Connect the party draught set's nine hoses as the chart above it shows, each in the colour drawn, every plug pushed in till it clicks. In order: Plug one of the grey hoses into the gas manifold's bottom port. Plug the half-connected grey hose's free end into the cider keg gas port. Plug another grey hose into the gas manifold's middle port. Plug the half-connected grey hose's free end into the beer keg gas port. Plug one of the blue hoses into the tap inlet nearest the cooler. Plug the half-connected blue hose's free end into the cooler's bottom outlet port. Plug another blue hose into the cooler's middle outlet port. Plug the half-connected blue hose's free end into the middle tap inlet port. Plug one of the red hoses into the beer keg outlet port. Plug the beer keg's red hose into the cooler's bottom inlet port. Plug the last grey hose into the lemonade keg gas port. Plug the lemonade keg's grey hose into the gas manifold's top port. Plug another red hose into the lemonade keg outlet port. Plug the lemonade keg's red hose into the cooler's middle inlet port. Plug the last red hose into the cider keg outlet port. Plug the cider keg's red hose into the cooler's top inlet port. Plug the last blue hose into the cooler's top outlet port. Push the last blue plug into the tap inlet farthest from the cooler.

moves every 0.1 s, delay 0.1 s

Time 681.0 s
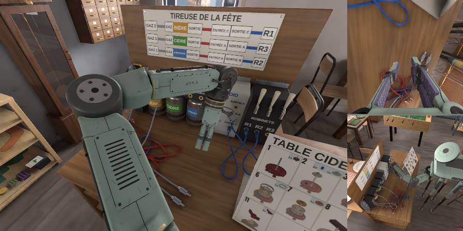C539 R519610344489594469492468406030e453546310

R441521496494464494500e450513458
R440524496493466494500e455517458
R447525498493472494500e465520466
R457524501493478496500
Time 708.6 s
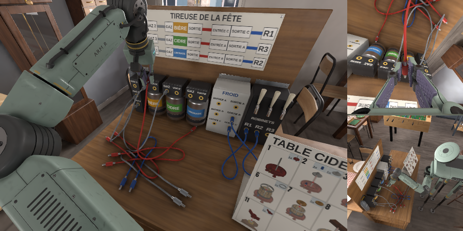C539 R473566385505593536401501512015e434551292

R488548540491519503500e523519537
R495538538495515502500
R502528534497510502500
R505517527
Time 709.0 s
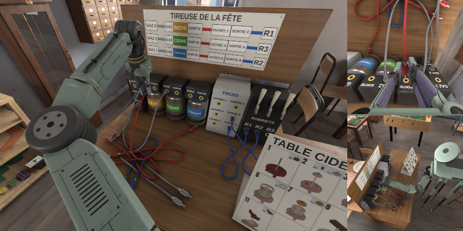C539 R468587404509598519407501536015e446559311

R506509519501502501500
R504503510
hold
hold
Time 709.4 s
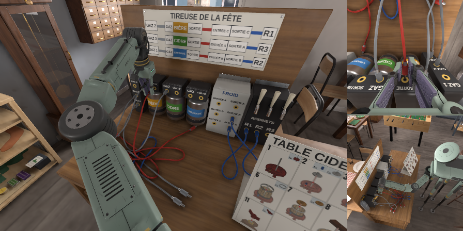C539 R470591410508598519408500539015e450560314

hold
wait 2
R501499500
hold
hold
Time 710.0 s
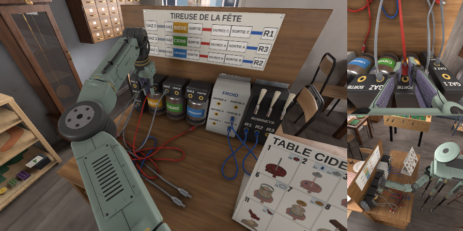C539 R470590410508598519408500539015e450560314

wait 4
R500500502
R501500505
R502500506
R502500506
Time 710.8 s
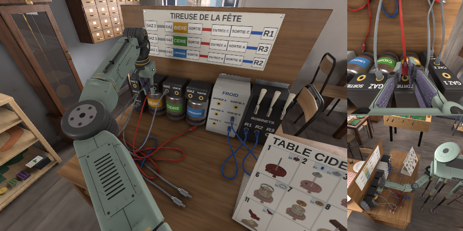C539 R471590412508598519408500539015e452560316

R502499506
R503500507
hold
hold
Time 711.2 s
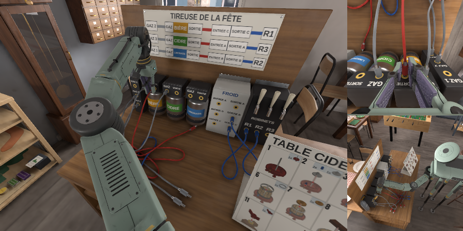C539 R471590414508598519408500539015e455560318

hold
R502500505
R504500509
R506500513
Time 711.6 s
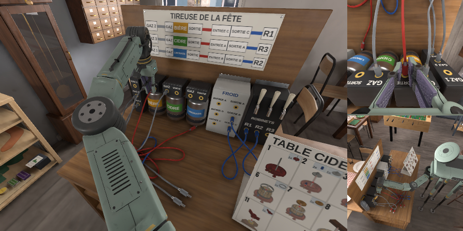C539 R471590415508598518408500539015e457560319

R507500515
hold
hold
R502501505
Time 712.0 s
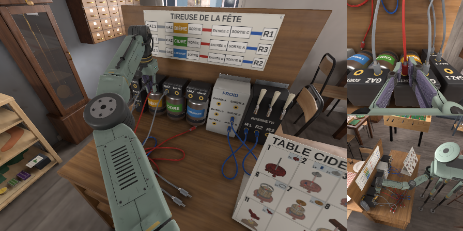C539 R472590416507598516408501539015e461559322

R501501501
R500501500
R501500500e494498495
hold
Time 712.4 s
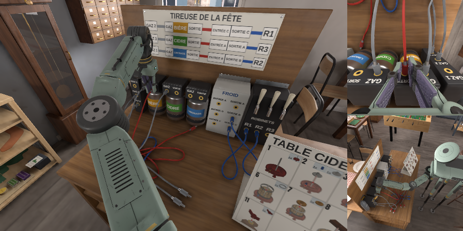C539 R472590415508598519408500539015e457560319

hold
R501500501501500499515
hold
hold
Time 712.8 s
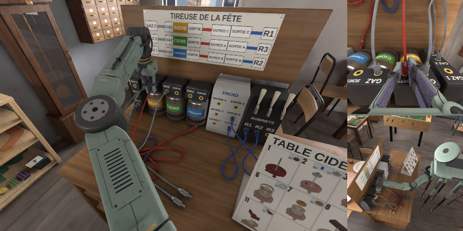C539 R472590416508598520408500538019e457559319

R500500500
hold
hold
hold
hold
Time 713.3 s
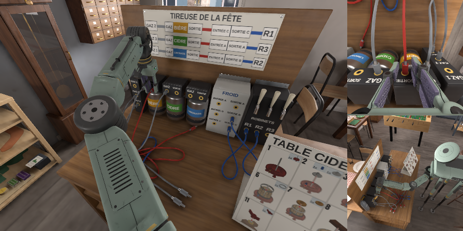C539 R472590416509598520408500539030e456559319

R498489494
R498479487
R504474473500502501500
R514480463500503501500
R526491458500506500500e472497475
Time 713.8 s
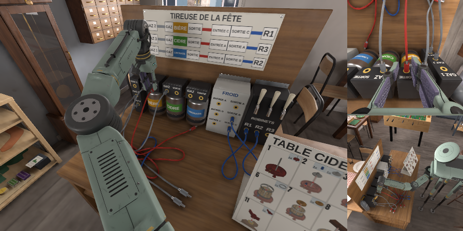C539 R472583410508598520408500539030e453557315

R538500458500509500500e477501479
R548510464499512500500e487505489
R552516474499515501500e496509499
R552526484500516501500e503515509
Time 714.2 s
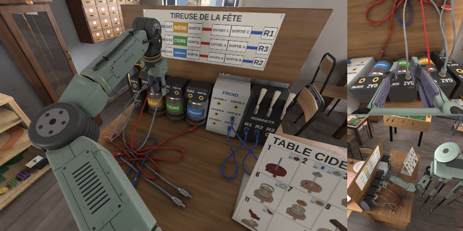C539 R486582394509598520413498550030e443556307

R551534491500517500500e507517513
R547544498500516500500
R540548503501515500500
R535552507501513500500
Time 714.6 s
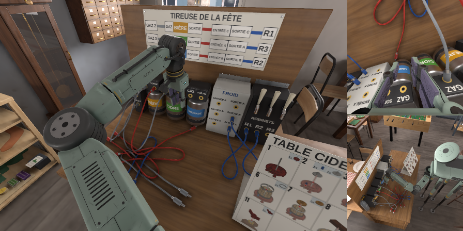C539 R509598389512598518428496570030e446566313

R531553508501512500500e512526515
R524547507501509500500e510521511
R517540506501507500500e508518508
R510530504
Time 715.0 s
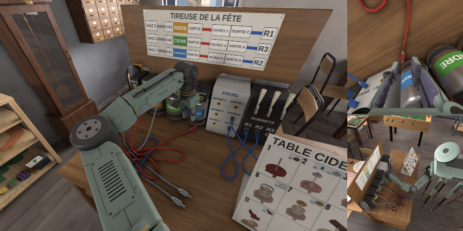C539 R521618392514597517440495580030e451576318

R504519502500502500500
R500510500
R499503500
hold
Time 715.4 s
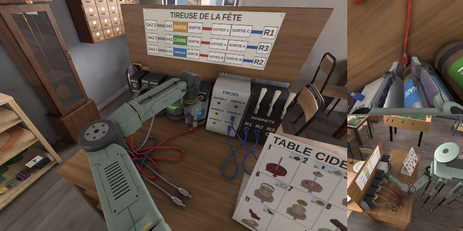C539 R522625393515598516443495582030e451578318

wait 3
R500500500
hold
hold
R500508500
R500516501500499500500
R500522501
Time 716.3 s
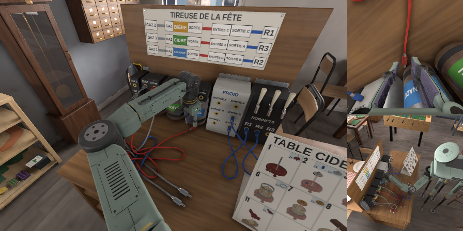C539 R522627393515598516442495582030e451580318

R500521500
R500517499
R500510500
R500504500
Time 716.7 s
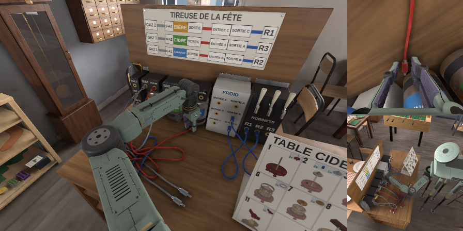C539 R522635393515598517442495581030e451584318

hold
hold
R500500500500500500470
hold
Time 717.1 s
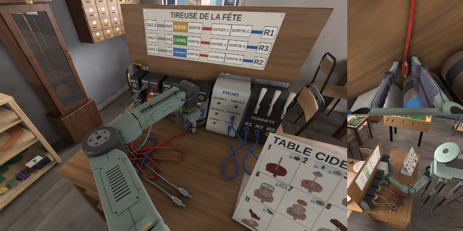C539 R522635393515598517442495581030e451584318

hold
hold
hold
hold
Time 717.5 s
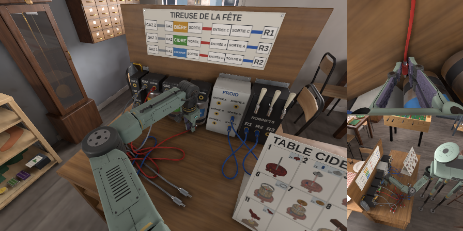C539 R522635393515598517442495581016e451584318

hold
hold
hold
hold
R490496493e491496493
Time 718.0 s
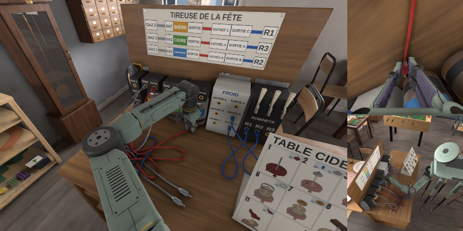C539 R522635393515598517442495581015e451584318

R482490485500499500500e481492485
R482479476500495500500
R491472469499490500500
R515467471498483499500
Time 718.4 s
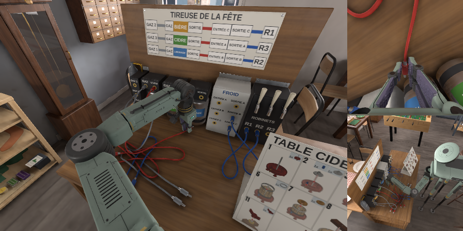C539 R516628384514597518436494577015e443580311

R537470475497478499500e515477512
R552479479497475499500e526478521
R555487481497474498500e532483524
R546499491498479498500e531493522
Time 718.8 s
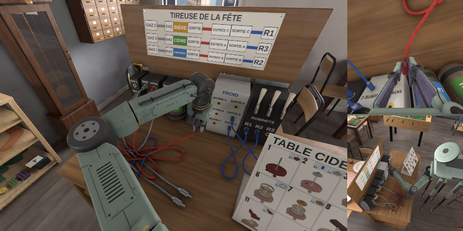C539 R534619375509598519414498551015e451572318

R537506503499485498500e529497519
R523509512500492499500e522503514
R513507513e514505509
R504504509e506504504
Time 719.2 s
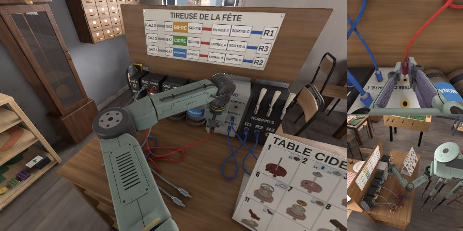C539 R545622378508598519408500539015e461573324

Re502499501
hold
R500499500
hold
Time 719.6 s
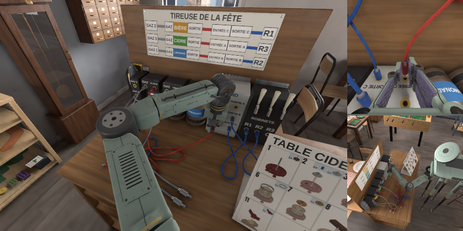C539 R545622379508598519408500539015e461572324

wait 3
R501500502499499500500
R502500504499498500500
R502500505
R502500506
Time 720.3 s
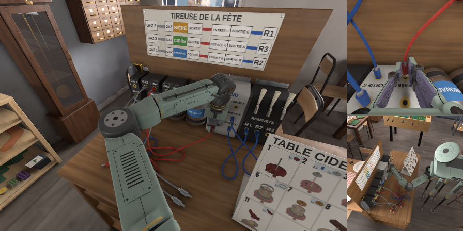C539 R546622380508598519407500537015e462573325

R503500506
R503500506
R502500505
hold
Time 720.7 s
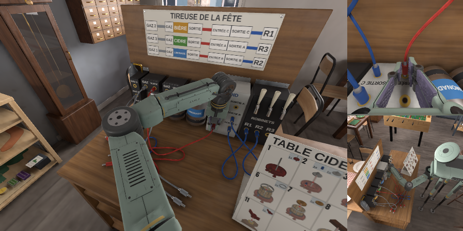C539 R547622382507598518407500537015e465573326

hold
hold
R502500505
R504500509
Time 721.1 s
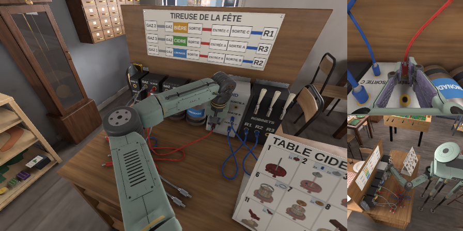C539 R547622382507598518407500537015e465573326

R505500512
R506501514502500499500
hold
hold
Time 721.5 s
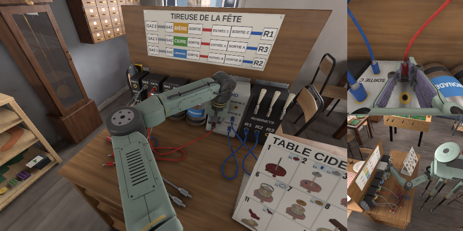C539 R548622385508598519407500538015e466574327

R502500504
R500500500
R500500499
hold
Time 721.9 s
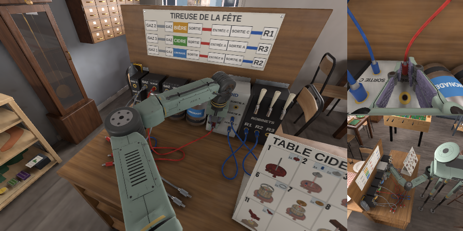C539 R547622384508598519407500537015e465574326

hold
R500500500500500500515
hold
hold
hold
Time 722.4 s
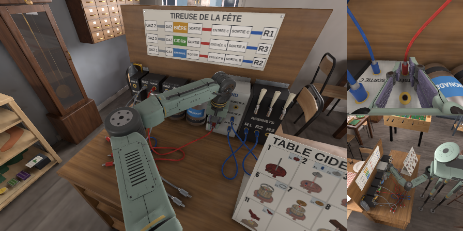C539 R547622384508598519407500537028e465574326

hold
hold
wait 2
R498488493e496491497
R493476484500503500500e488486492
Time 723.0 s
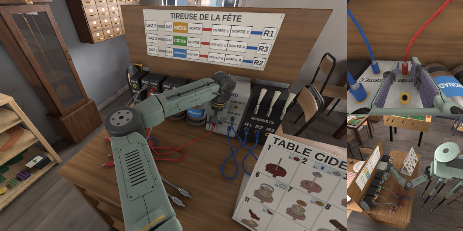C539 R547621383508598519407500537030e465572326

R482474469500513499500e473492484
R473484456499525499500e459502475
R466494448498534499500e450511467
R464501446498538499500e453519465
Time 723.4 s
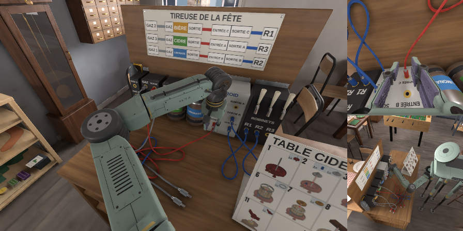C539 R537613367514598516422501563030e450572317

R464505446498539499500e458523464
R465506447497539499500e462523463
R466506447497539499500e468523463
R466506447497539499500e473523464
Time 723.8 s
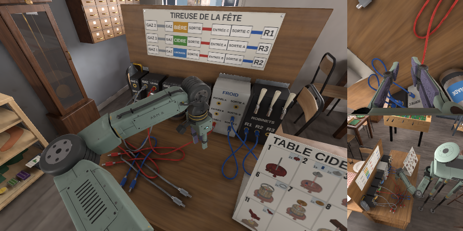C539 R523615345521598504467503594030e434581301

R466507447497539500500e476520464
R467506447497540500500e477504461
R467506447497540500500e476487456
R468506448497538501500e479485457
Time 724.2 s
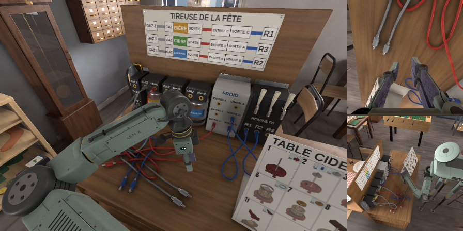C539 R509618324519598490521505598030e423584284

R472509453497535501500e484487461
R478511461497529501500e488483466
R486515475498519500500e493481474
R493515488499509500500
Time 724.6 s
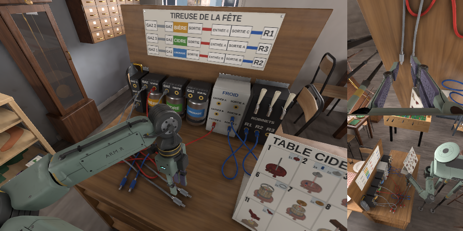C539 R500622308512598482557508582030e418577270

R498510497
hold
hold
hold
hold
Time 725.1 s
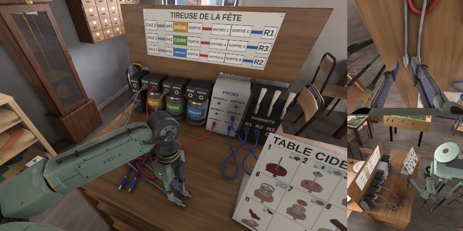C539 R499625307512597481559509580030e417577269

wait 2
R500508500500499500500
R499517499500498500500
R499522499
R499521499500499501500e499507498
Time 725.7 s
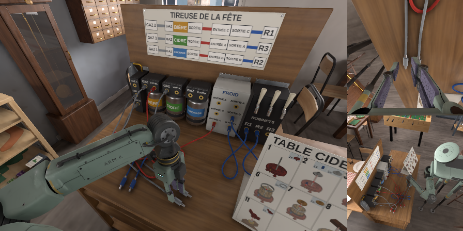C539 R499629307512597481558509581030e417581268

R500516500
R500510500
R500505500
hold
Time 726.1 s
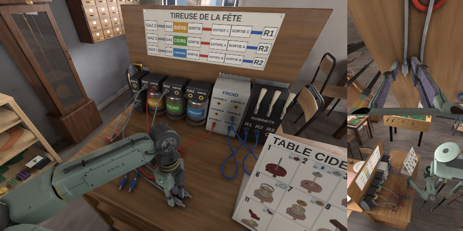C539 R499635307512597481557509581030e417582268

hold
R500501500500500500470
hold
hold
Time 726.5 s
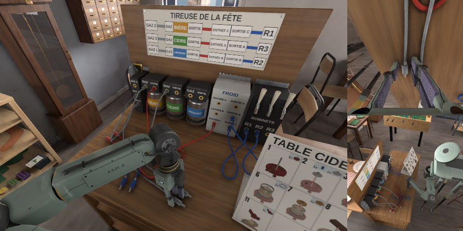C539 R499635307512598481557509582026e417582268

hold
hold
hold
hold
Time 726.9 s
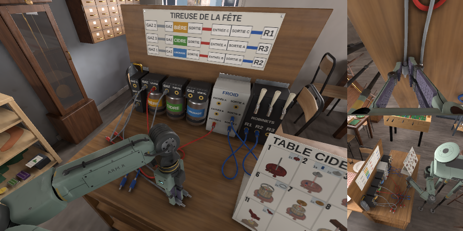C539 R499635307512598481557509581015e417583268

hold
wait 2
R498494502500499498500
R496486506499499495500
R492472512498497490500
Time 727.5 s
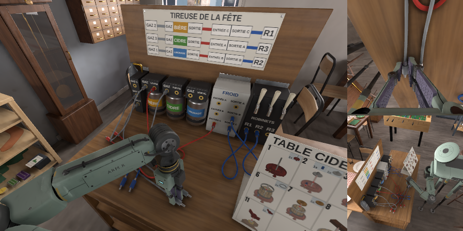C539 R498634307513597481557508582015e417583266

R488462517497496487500e497502486
R483455520496494484500e496501483
R479454521495492483500e498500487
R475457521494488483500e498503487
